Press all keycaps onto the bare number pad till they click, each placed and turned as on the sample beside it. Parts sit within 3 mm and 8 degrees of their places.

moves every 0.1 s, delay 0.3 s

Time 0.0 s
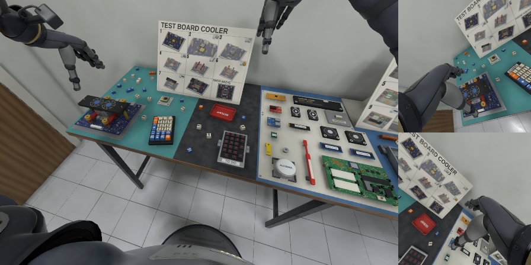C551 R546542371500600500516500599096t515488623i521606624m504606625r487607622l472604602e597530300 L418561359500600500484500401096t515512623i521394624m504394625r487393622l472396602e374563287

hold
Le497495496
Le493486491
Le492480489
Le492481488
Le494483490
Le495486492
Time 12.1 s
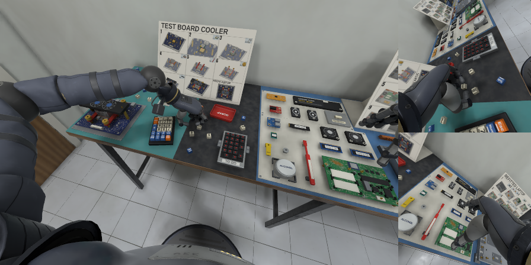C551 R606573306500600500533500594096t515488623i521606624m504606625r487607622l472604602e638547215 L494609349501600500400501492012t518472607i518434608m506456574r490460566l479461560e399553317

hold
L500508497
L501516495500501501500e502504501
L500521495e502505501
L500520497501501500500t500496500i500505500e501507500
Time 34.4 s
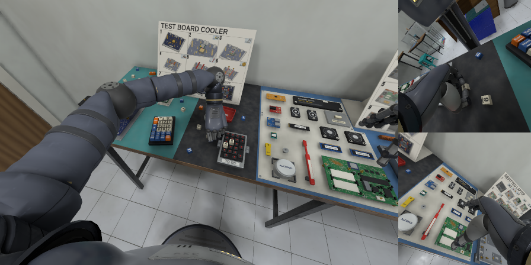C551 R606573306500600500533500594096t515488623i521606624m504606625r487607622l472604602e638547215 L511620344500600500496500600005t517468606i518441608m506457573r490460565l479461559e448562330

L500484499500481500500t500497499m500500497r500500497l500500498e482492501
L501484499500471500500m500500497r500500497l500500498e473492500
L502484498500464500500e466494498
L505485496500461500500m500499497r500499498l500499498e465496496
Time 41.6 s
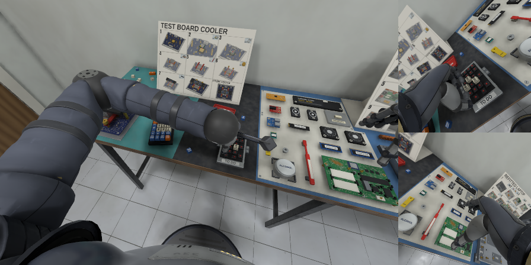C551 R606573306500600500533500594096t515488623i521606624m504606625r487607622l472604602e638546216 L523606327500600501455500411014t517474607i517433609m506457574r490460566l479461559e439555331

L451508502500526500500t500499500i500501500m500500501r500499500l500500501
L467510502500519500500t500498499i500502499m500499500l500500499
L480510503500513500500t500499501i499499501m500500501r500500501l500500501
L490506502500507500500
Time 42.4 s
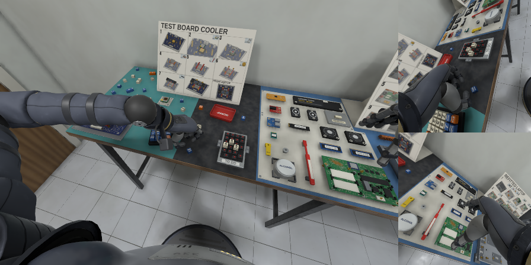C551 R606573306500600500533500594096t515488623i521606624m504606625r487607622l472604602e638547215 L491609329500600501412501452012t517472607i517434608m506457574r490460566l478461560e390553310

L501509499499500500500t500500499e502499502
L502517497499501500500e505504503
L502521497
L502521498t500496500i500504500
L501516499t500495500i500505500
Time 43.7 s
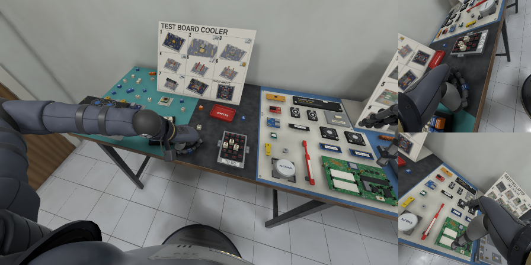C551 R606573306500600500533500594096t515488623i521606624m504606625r487607622l472604602e638547215 L492620328500600500412500453005t517469606i518440608m506457574r490460566l478461560e392558311

L505474502500507500500m500500497r500500497
L514467505500514500500m500500497r500500497l500500498
L533471513500521500500m500500497r500500497l501499498
L551482519500526501500
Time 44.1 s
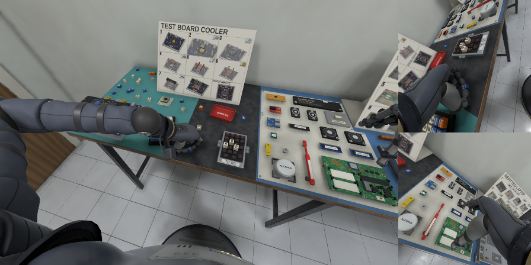C551 R606573306500600500533500594096t515488623i521606624m504606625r487607622l472604602e638546215 L492617328500600500412500453005t518468606i519440608m506457571r490460563l479461557e391556311

L561493523500528501500t499498499m500500497r500499498l500499498
L562500523500528500500
L553507519500526499500
L543511515500522499500m500499499r499499499l500499499e552514514
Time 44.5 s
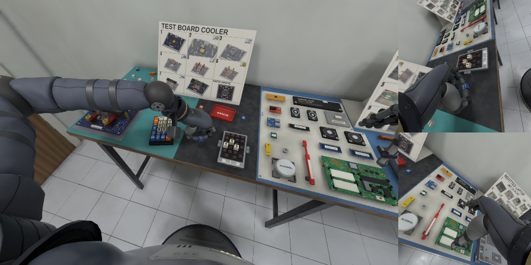C551 R606573306500600500533499594096t515488623i521606624m504606625r487607622l472604602e638547215 L509605334499600500401499485004t518467606i519440608m507457567r491460559l479460554e410550323

L530513511500515499500
L519511508501510500500
L509506504501505500500
L502502501
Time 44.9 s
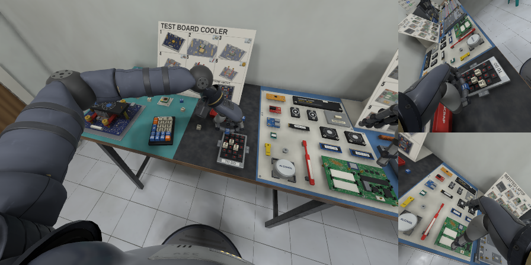C551 R606573306500600500533500594096t515488623i521606624m504606625r487607622l472604602e638547215 L529607341499600499402499518004t518467606i519440608m507456565r490459558l479459553e429554329

L499500500500500499500
hold
hold
hold
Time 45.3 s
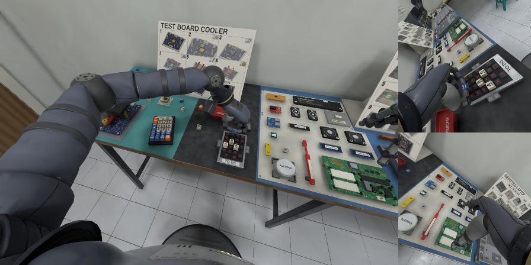C551 R606573306500600500533500594096t515488623i521606624m504606625r487607622l472604602e638547215 L534610343499600500404499527005t518467606i519440608m507456564r490459558l478459552e437557330

L498505500500499500500
L497509500500498500500
L498509500
L500506500
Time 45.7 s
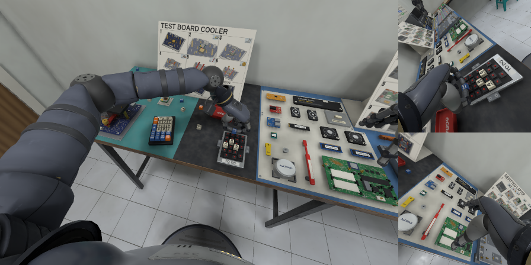C551 R606573306500600500533500594096t515488623i521606624m504606625r487607622l472604602e638547215 L534610343500600500404500527005t518467606i519440608m507456564r490459558l478459552e436557330

L500504500
L500503500t500498499i500504498r500499500
Lt500499500i500501500
Lt500501500i500499500r500501500
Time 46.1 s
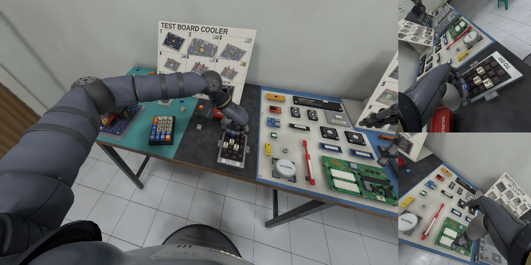C551 R606573306500600500533500594096t515488623i521606624m504606625r487607622l472604602e638547215 L534614343500600500403500526005t518467606i519440608m507456564r490459558l478459552e436559330

Lt500502500i500498500r500501500
hold
hold
L500498499t500503500i500496500
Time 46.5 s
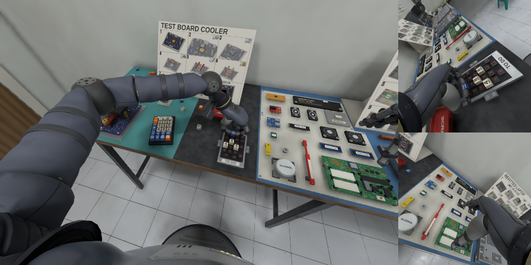C551 R606573306500600500533500594096t515488623i521606624m504606625r487607622l472604602e638547215 L534614343500600500403500526006t518468606i518439608m507456564r490459558l478459552e436559330

L500493499t499510501i499489499m500501504r500500502l500500502
L498488501501500501500t499510501m500500506l500500503
L487488505503500508500m500501507r500501506l500502505
L478491507504500515500t500502499i499498500m500500505l500501503
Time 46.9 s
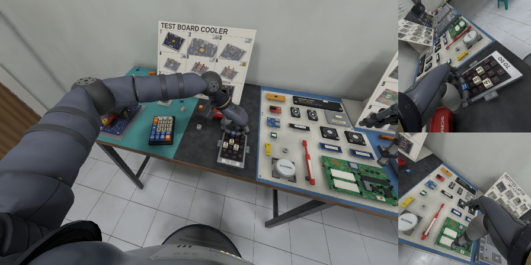C551 R606573306500600500533500594096t515488623i521606624m504606625r487607622l472604602e638547215 L533614343500600500403500526011t517471606i518436608m507456565r490459558l478459552e436559330

L483495505503500512500t500500499m500500504r500500504
L494498502r500500502l500500502
Lr500500502
hold
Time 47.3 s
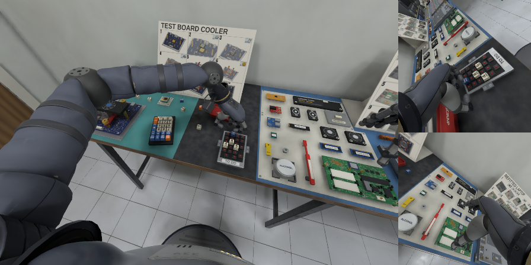C551 R606573306500600500533500594096t515488623i521606624m504606625r487607622l472604602e638547215 L527610345486599504404486525023t517480607i517427607m507457572r490460564l478460557e435553331

L500500500l501500501
hold
Ll501501501
hold
L500501500
L500504499e500499500
L500508499499500500500e501501500
L500511500
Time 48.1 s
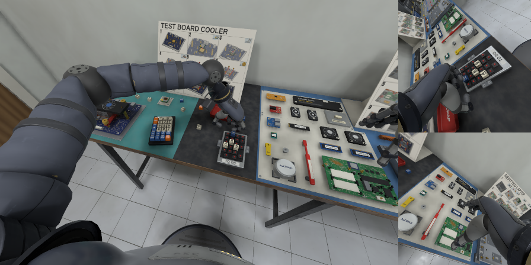C551 R606573306500600500533500594096t515488623i521606624m504606625r487607622l472604602e638547215 L526609346485599505405484525023t517479606i516427608m507456574r490460566l479461560e436552331

L499513500
L497515501
L496517501i499497503
L496517501
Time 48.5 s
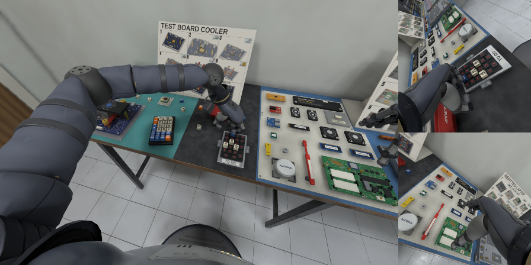C551 R606573306500600500533500594096t515488623i521606624m504606625r487607622l472604602e638547216 L527612346485599504404485525022t517479606i517428606m507456574r490460566l479461560e436553331

Li499496506
L495515501500500503500i498494507
Li498493508
L494513501i498492509
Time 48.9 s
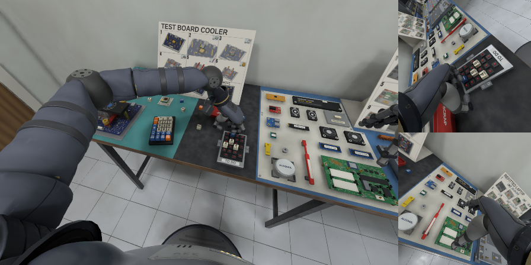C551 R606573306500600501533499594096t515488623i521606624m504606625r487607622l472604602e638547216 L527613346488599504404487525021t517479606i518430603m507456574r490460566l479461560e436554331

L496502501
L498491501500499503500t500496500i499499506
L502487502499496494500t500495500i500504501
L503484504498491487500i501507498e478502496
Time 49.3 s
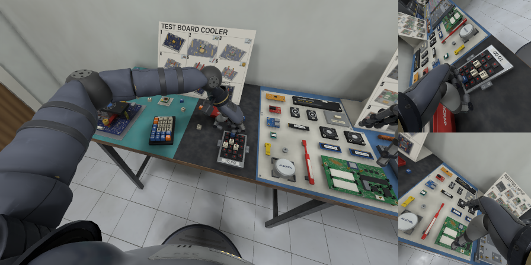C551 R606573306500600501533499594096t515488623i521606624m504606625r487607622l472604602e638547216 L527613346488599503404488525022t517479606i517430605m507456574r490460566l479461560e435555331

L488486510498485489500t501497500e470498494
L470489519499479496500i501503499e463492491
L455494527500473499500i500501499e456488487
L448497531500468500500t500501500i500501499
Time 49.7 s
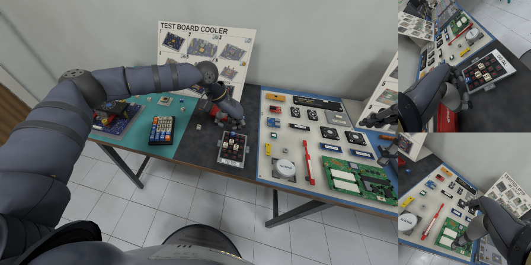C551 R606573306500600500533500594096t515488623i521606624m504606625r487607622l472604602e638547215 L528608346496600501402496519016t517475606i517431609m507456574r490460566l479461560e431554330

L445498532500467500500t499500499i500503498m500500499r500500499l500500499
L445499532500467500500t500499500i500501500m499500500r500500501l500499500
L445501532500466501500t500498500i500502500r500500499l500500499e469491482
L446500532500466501500i500499501m500500501r500500501l500500501
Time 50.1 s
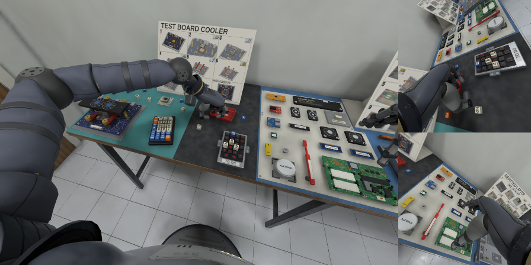C551 R606573306500600500533500594096t515488623i521606624m504606625r487607622l472604602e638546215 L511605357500600500402500480014t518474606i517434608m507456574r490460566l479461560e413550325

L446500533500466500500
L445500533500466500500
L445500532500467501500
L446500532500467501500e489497491
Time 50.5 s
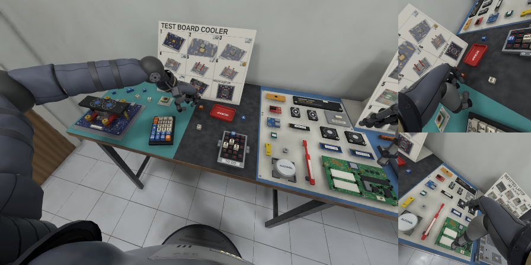C551 R606573306500600500533500594096t515488623i521606624m504606625r487607622l472604602e638547215 L487605371500600500424500435011t517472606i518435608m506457574r490460566l479461559e399547317

Re500501500 L446501533500466500500r500500499e494497495
L447502532500467500500e498498498
L452505528500471501500
L461508524500475501500
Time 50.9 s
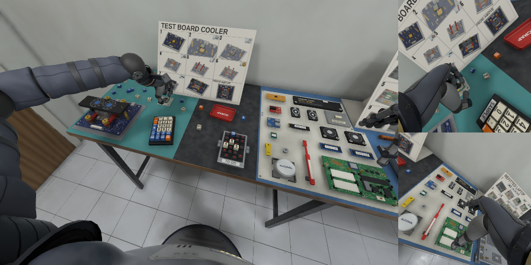C551 R606573306500600500533500594096t515488623i521606624m504606625r487607622l472604602e638547215 L464605385500600500464500407012t517472606i518434608m506457574r490460567l479461560e392547312

L473510516500482501500
L483510510501488501500
L493506505501494500500
L498502501500498500500
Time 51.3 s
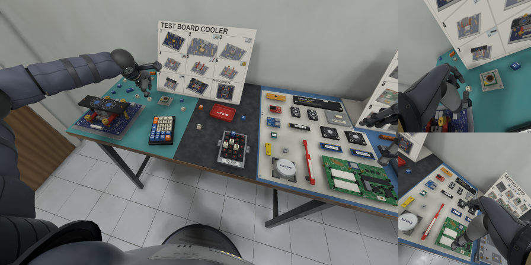C551 R606572306500600500533500594096t515488623i521606624m504606625r487607622l472604602e638547216 L443606397501600500507500400012t517472606i518434608m506457574r490460566l479461560e392547312

hold
hold
L501500500
hold
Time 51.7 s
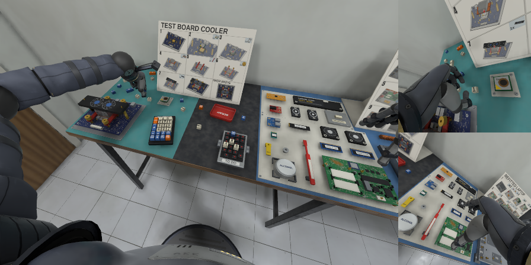C551 R606572306500600500533500594096t515488623i521606624m504606625r487607622l472604602e638547216 L438609400500600500519500402012t517472606i518434608m506457574r490460566l479461560e393548313

hold
hold
L503508500500499500500
L505516500500498500500
L505521500500498500500
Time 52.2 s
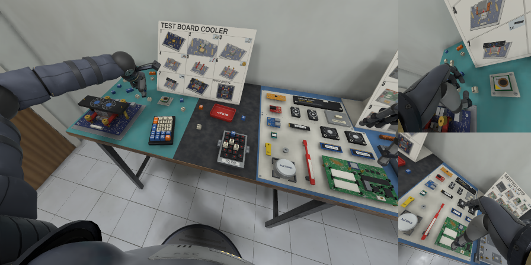C551 R606572306500600500533500594096t515488623i521606624m504606625r487607622l472604602e638547216 L439609400500600500519500402012t517472606i518434608m506457574r490460566l479461560e393548313

L504520501
L502515500
L500508500t500496500i500504500e503500503
L500504500t500495500i500505500
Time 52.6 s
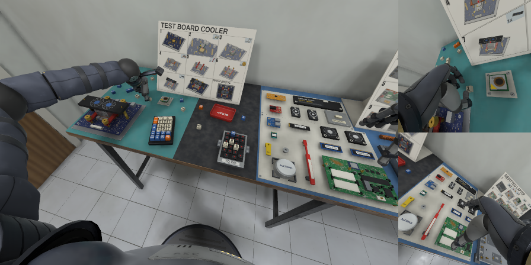C551 R606572306500600500533500594096t515488623i521606624m504606625r487607622l472604602e638547215 L440616400500600500521500402012t517472606i518434608m506457574r490460566l479461560e395550314

L500501500i500505500
Li501505500
Lt500502500i500501499
Lt500500499i500503498m500500498r500500499l500500498
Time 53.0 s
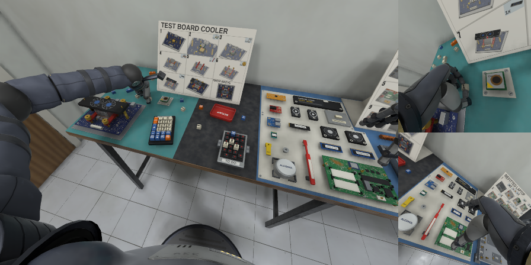C551 R606572306500600500533500594096t515488623i521606624m504606625r487607622l472604602e638547216 L441619400500600500521500402006t517468606i518438608m506457574r490460566l479461560e396551315

Lt500498498m500500497r500500497l501500497
L500499500t501497498i501504498m500500497
L500494500i501504499m500500497r500500497l501500497
L501486499t500498499m500500497r500500497
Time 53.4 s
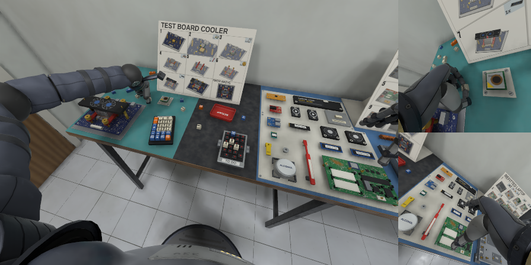C551 R606572306500600500533500594096t515488623i521606624m504606625r487607622l472604602e638547216 L441619400500600500521500402006t517469606i518440607m506457573r490460565l478461559e396551315

L504474496500501500500m500500497l500500498
L510467491500503500500t499498499i500505498m500500497r500500497l500500498
L525471479500506500500
L539480466500507500500m500500497r500499498l500499498e498489498
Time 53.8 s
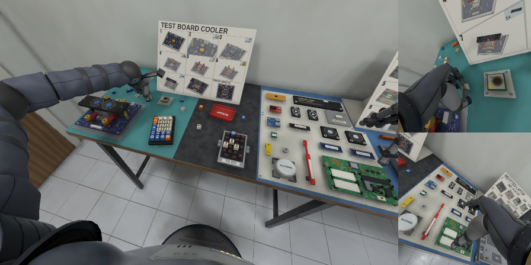C551 R606572306500600500533500594096t515488623i521606624m504606625r487607622l472604602e638547216 L441615400500600500521500402004t518468606i519440608m506456569r490460561l479461556e396550314

L545490459500508501500e503491502
L547498458499508500500e505497504
L547501458499508500500m500499499r500499499l500499499e509499507
L548500458499508500500e513499510
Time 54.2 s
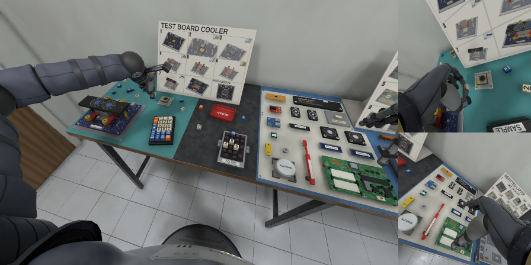C551 R606573306500600500533500594096t515488623i521606624m504606625r487607622l472604602e638547216 L453605389500600501513501401004t518468606i518440608m506456566r490460559l479460553e394546313

L548500458500508500500e519498513
L548500458500508500500r499499499e523498515
L547500458499508500500e527497516
L547500458499507499500
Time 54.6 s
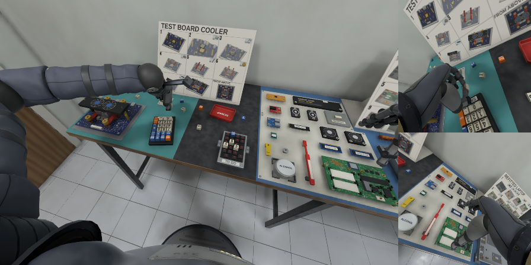C551 R606573306500600500533500594096t515488623i521606624m504606625r487607622l472604602e638547215 L474605371500600500501500400005t518468606i518440608m506456565r490459558l478459552e398545316

L547501458499507500500
L548500458500508500500
L548501458500508500500e546499516
L546503458499508500500e547500514
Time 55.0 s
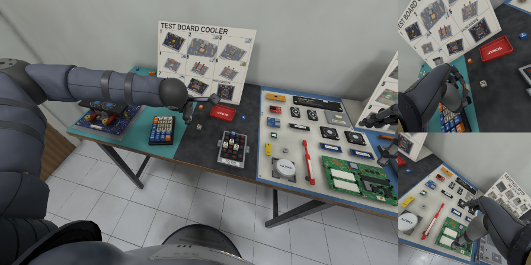C551 R606573306500600500533500594096t515488623i521606624m504606625r487607622l472604602e638547215 L494604353500600500490500401005t518468606i518440608m506456564r490458557l478459552e409544322

Re500499500 L540507463499507500500e544505510
L533511470500506499500e539508506
L523513479500504500500
L515509487500503500500
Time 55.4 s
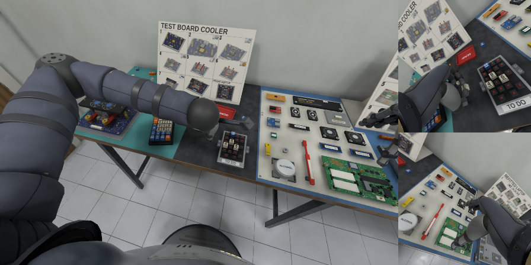C551 R606573306500600500533500594096t515488623i521606624m504606625r487607622l472604602e638547215 L514606334500600500478500402005t518468606i518440608m506456564r490458557l478459552e428545329

L507506494
hold
hold
hold
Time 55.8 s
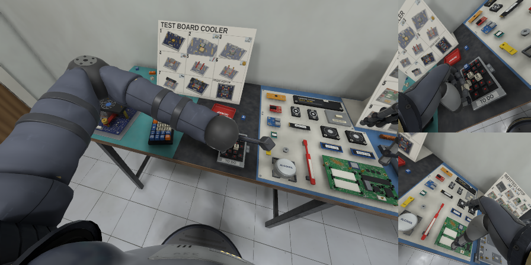C551 R606572306500600500533500594096t515488623i521606624m504606625r487607622l472604602e638547216 L523609326499600500472500404005t518468606i518440608m506456564r490458557l478459552e441547331

hold
L500502500500495499500
L500504500500492499500
L500505500500494500500
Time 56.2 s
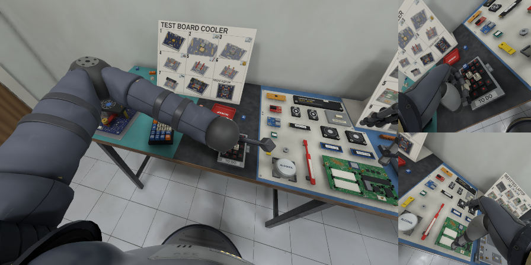C551 R606572306500600500533500594096t515488623i521606624m504606625r487607622l472604602e638547216 L523610326500600500472500404005t518468606i518440608m506456564r490458557l478459552e442548331

L500505500
L500504499
Lt499499499i501504497
Lt500499500i500501499
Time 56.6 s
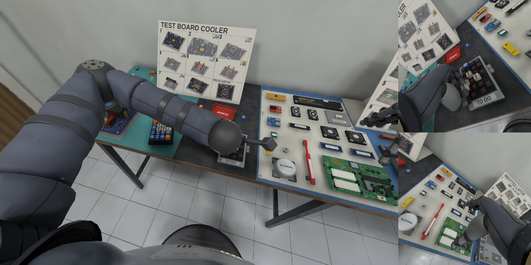C551 R606572306500600500533500594096t515488623i521606624m504606625r487607622l472604602e638547216 L523611326500600500480500402005t518468606i518440608m506456564r490458557l478459552e444549331

Lt500501500i500499500
Lt500502500i499498501
Lt500501500i500499501
L499497500t500502500i500498500
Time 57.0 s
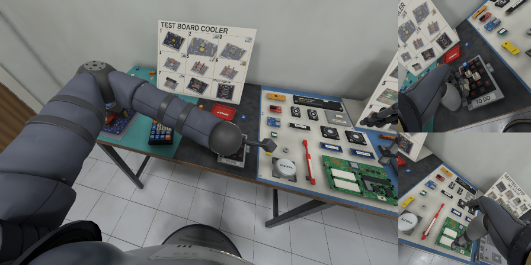C551 R606572306500600500533500594096t515488623i521606624m504606625r487607622l472604602e638547216 L523612326500600500480500402005t518468607i518440608m506456564r490458557l478459552e444550331

L499494498498500500500t500507501i499491500m500500502r500500501l500501501
L496493488491500501500t499510500i498487499m500501505r500500502l500501504
L493493478485500503500i499490500m500501507r500501506
L494495482489500503500m500500506
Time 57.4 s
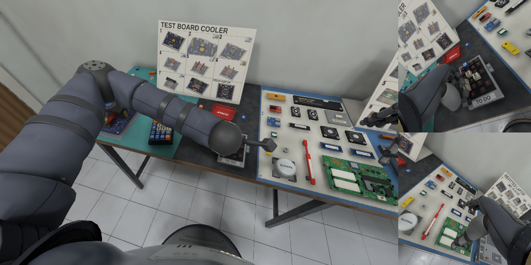C551 R606572306500600500533500594096t515488623i521606624m504606625r487607622l472604602e638547216 L523611326500600500480500402008t518470607i518438608m506455565r490458557l478459552e444550331

L498498493496500501500i500499500m500500504r500500504l500500502
L500500499499500500500m500500503r500500502
L500500501r500500502l501500502e500496500
hold
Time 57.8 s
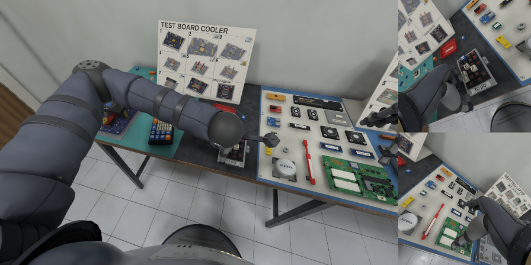C551 R606572306500600500533500594096t515488623i521606624m504606625r487607622l472604602e638547216 L521609319497599485480485403023t517479607i517427608m506456572r490459563l478460556e442549331

Lr500500502
Lr500501501l500501501
hold
L500501500
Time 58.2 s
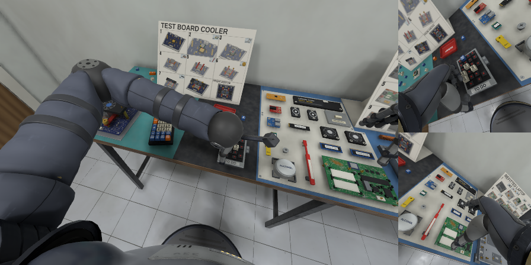C551 R606573306500600500533500594096t515488623i521606624m504606625r487607622l472604602e638547216 L521609319497599485480484403023t517479607i517427608m506457574r490459565l478460558e442549331

L500504500l501500501
L500508500
L500511500
L500513499
L499515497
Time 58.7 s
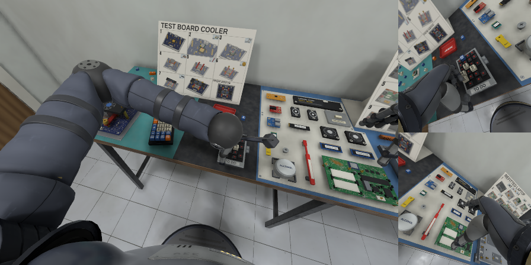C551 R606573306500600500533500594096t515488623i521606624m504606625r487607622l472604602e638547216 L521611319497599485480484403023t517479607i517427608m506457574r490460566l479461560e442550331

L499517496
L499516496i499498505
Li499497507
Li499496508
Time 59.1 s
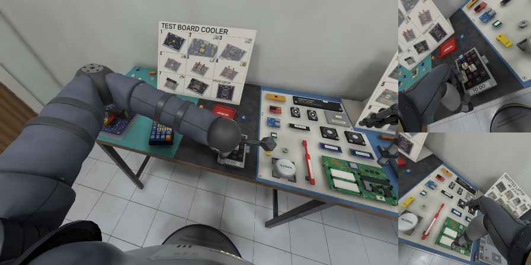C551 R606572306500600501533499594096t515488623i521606624m504606625r487607622l472604602e638547216 L521613320499599487481487403022t517479607i517429603m506457574r490460566l479461560e443552332

L499515495i498495509
L499513495i498494509
L499502496i498493509
L499491500497501503500t500495500i499499506
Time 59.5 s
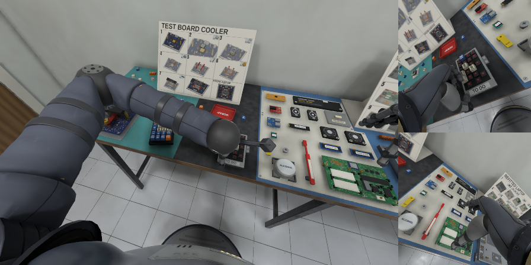C551 R606573306500600501533499594096t515488623i521606624m504606625r487607622l472604602e638547216 L521613320499599489481489402022t517479607i517429603m506457574r490460566l479461560e443552332

L498487514505501501500i500505501
L494485529513501498500i501505498e489485499
L485486534510501498500t500497500i501506498e474485498
Re500499500 L477488536i501503499e464489495
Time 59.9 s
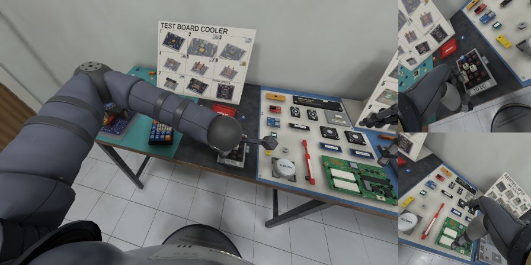C551 R606573306500600500533500594096t515488623i521606624m504606625r487607622l472604602e638547216 L521610320498599488480488403021t517477607i516427611m506457574r490460566l479461560e442550331

L469494542e455494492
L465499548500501500500t500502500i500502499e454497489
Re500501501 L467504545t500500499i500504498m500500498r500500499l500500498
L473509537500501500500t500501499i500501499m499500500r500499500l500501500
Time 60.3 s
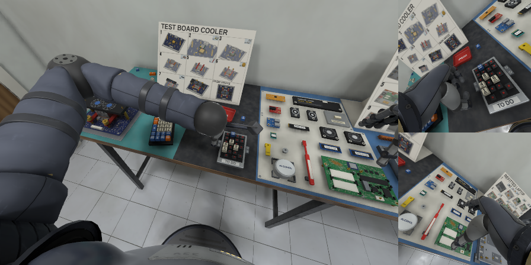C551 R606573306500600500533500594096t515488623i521606624m504606625r487607622l472604602e638546216 L514605336500600500479500402013t517473607i518434608m506457574r490460566l479461560e433545330

L481510526t501498500i500499500m500500501
L488509516501501500500m500500501r500500501l500500501
L495506507
hold
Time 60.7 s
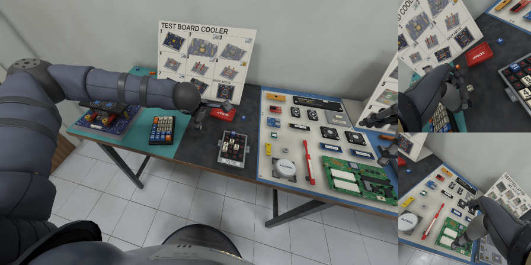C551 R606572306500600500533500594096t515488623i521606624m504606625r487607622l472604602e638547215 L501607354500600499478499403013t517474606i518436607m506457573r490460566l479461559e416546326

L500500500
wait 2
L502508499500501499500
L505516499500502499500
L504521499e505508502
